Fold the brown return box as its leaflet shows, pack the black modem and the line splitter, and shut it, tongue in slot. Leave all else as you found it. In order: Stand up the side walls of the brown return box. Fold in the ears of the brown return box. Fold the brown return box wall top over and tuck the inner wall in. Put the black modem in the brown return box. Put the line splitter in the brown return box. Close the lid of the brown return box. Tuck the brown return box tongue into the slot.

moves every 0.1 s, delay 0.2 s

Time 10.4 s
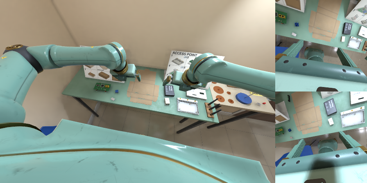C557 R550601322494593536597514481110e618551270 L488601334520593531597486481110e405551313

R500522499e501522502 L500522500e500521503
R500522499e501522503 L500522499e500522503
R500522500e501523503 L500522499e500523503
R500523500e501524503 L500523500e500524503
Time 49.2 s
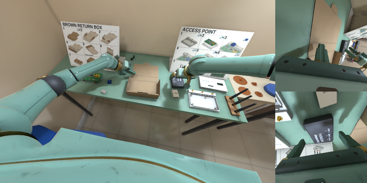C557 R571621353503591542400501506110e606534280 L495625369572566519569429485000e411575303

hold
R500511504500501500500
R501521507
R501522507500501500500
R501516506
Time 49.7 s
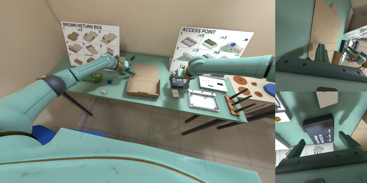C557 R571624355504591542400501507110e605536281 L495625370572566520569429485000e411575303

R500509503
hold
hold
R500499499500500500493
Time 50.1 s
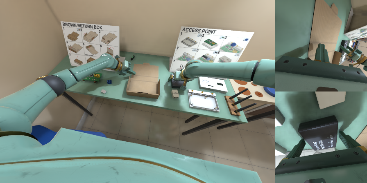C557 R571630357504591542400501508110e602541283 L495625369572567520569429485000e411575303

hold
R500499500500500500493
hold
R500500499500500500493
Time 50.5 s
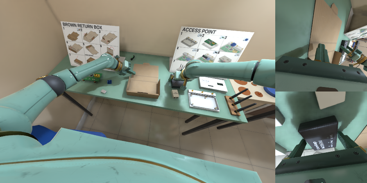C557 R571630357504591542400501508095e602541283 L495625369572566520569429485000e411575303

R500500499
R500500499501500500493
hold
R500499500500500500493
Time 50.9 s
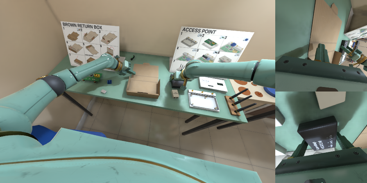C557 R571630357504591542400501508083e602541283 L495625369572566520569429485000e411575303

hold
hold
R500499499500500500504
hold
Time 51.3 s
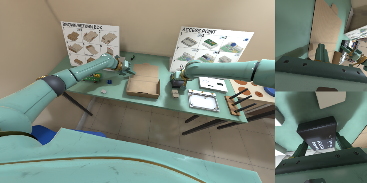C557 R571630357504591542400500508084e602541282 L495625369572566519569429485000e411575303

hold
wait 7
R500492499
R500484499
R499475500e504481498
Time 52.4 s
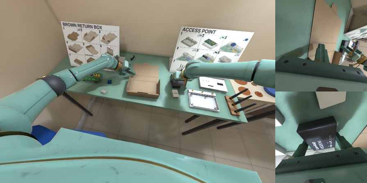C557 R572630357504591542400500508084e603541282 L495625369572566520569429485000e411575303

R498469500
R494462499500497500500
R487460498500493500500
R474470496500485500500
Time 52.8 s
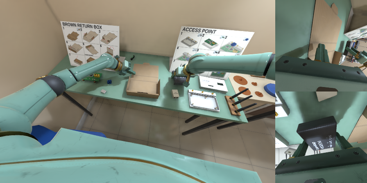C557 R571619356503591542400500507084e604535281 L495625369572566519569429485000e411575302

R462484494500477500500
R456494493500474501500
R456498492500474501500
R457499492500474500500e489504508
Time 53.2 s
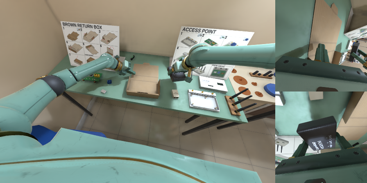C557 R559608355493591542402501482084e605529281 L495625369572566519569429485000e411575303

R456499492500474500500e486504510
R456499492500474500500e485506510
R456499491500473501500e484508510
R457499491500474501500e483511510
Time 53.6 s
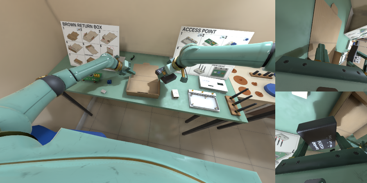C557 R540608351478591536416501446084e600530284 L495624369572566519569429485000e411575303

R458499491500474501500e482514510
R458500490500474500500e480513510
R457499491500474500500e476512510
R458500490500474500500e473513510
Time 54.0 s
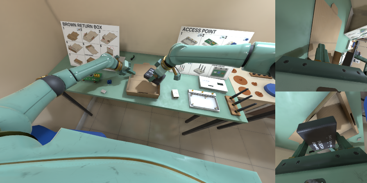C557 R522608348465591524442500419084e593535288 L495625369572567519569429485000e411575303

R460501491501475501500e472514509
R467507492501480501500
R476512494500485500500
R488514497500492500500
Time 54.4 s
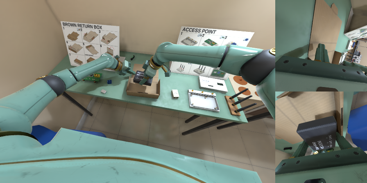C557 R505610344459590510476500403084e582541293 L495625369572566520569429485000e411575303

R496513498
R500508499
R501503499
hold
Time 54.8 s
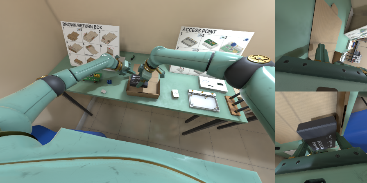C557 R500616343458591506485500401084e575547294 L495625369572567519569429485000e411575302

hold
R500509500500500500490
R500518500
R500522499
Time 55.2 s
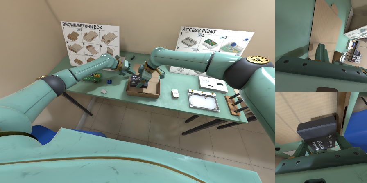C557 R501616343458591506485500401084e576547294 L495625369572566520569429485000e411575303

R500520499
R500517499
R500512499
R500507499
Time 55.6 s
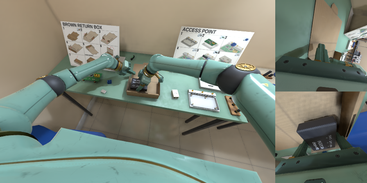C557 R500626343458591506485500401084e574553293 L495625369572567519569429485000e411575303

R500504500
hold
R500500499500500500514
hold
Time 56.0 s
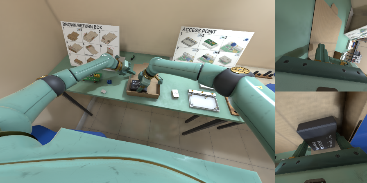C557 R500629343458591506485500401084e573556292 L495625369572566520569429485000e411575303

hold
hold
R500499500
hold
R500498500
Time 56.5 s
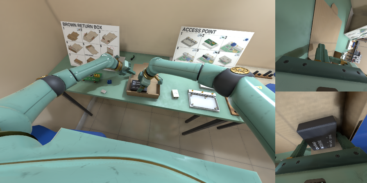C557 R500629343458591506485500401098e572556292 L495625369572566520569429485000e411575303

R500493499
R501485499501500500497
R504477499e509482503
R510472497500499500484
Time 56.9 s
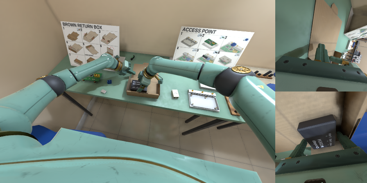C557 R501627343458591506485500401098e573555292 L495625369572566519569429485000e411575302

R523472494499498500500
R536474491499497500482
R545477489499497500500
R549478488500497500485
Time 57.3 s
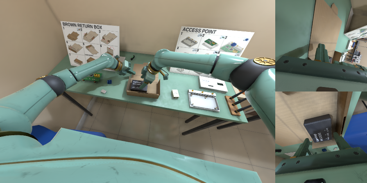C557 R507616342458591506487500401064e580548292 L495625369572566519569429485000e411575302

R548479488500497500500e540486481
R549481488499496500509e537487479
R551488487499496500500e535493477
R553496487499496500521e534499474
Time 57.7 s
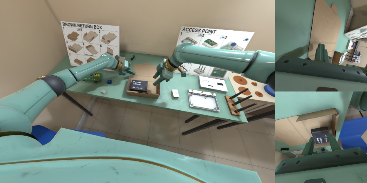C557 R527607337458591505491501400045e598542286 L495625369572566519569429485000e411575303

R553501487499497500500e531502473
R552504487499496500513e528503473
R550509487499496500500e523505475
R544514488500497500500
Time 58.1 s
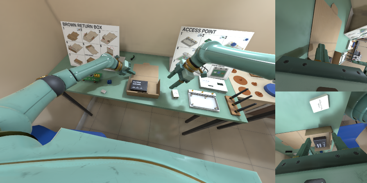C557 R549605332458591502496500400081e612540275 L495625369572566519569429485000e411575303

R526522493
R508530496
R498529499 L500500500
R497521500
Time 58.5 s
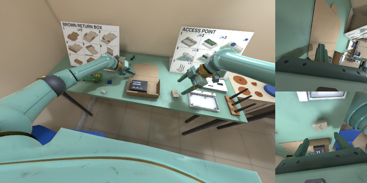C557 R563613328457590501499501400081e619544266 L495625369572567520569429485000e411575303

R498510499
R499503499
hold
hold
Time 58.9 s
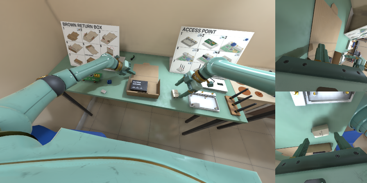C557 R563621328457590501499500400081e618549267 L495625369572567520569429485000e411575303

R498510500
R495520500
R495522499
R495516500500499500500
R498509500
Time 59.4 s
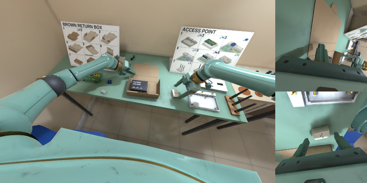C557 R562625328458591501499500400081e617551268 L495625369572567520569429485000e411575303

hold
R500500499
R500499499500500500493
hold
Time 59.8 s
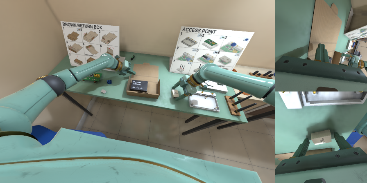C557 R561630328458591500500500400081e615554269 L495625369572566519569429485000e411575303

R500500500500500500493
hold
R500500499500500500493
R500499499
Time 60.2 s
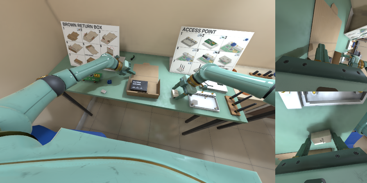C557 R561630328458591500500500400069e615554269 L495625369572566520569429485000e411575303

R500499499500501500493
hold
R500499500500500500493
hold
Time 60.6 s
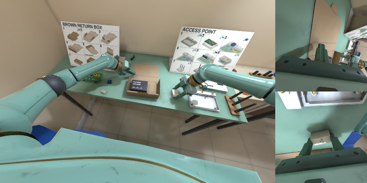C557 R561630328458591500500500400056e615554268 L495625369572566520569429485000e411575303

R499499500500500500493
R499500499500500500504
R500500499
hold
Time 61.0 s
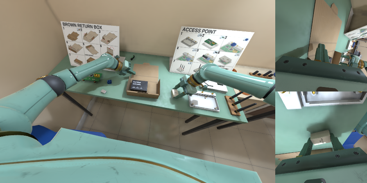C557 R561629328458591500500500400055e615554269 L495625369572566519569429485000e411575303

hold
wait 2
R500492500e502493501
R500484500e503488501
R500475500
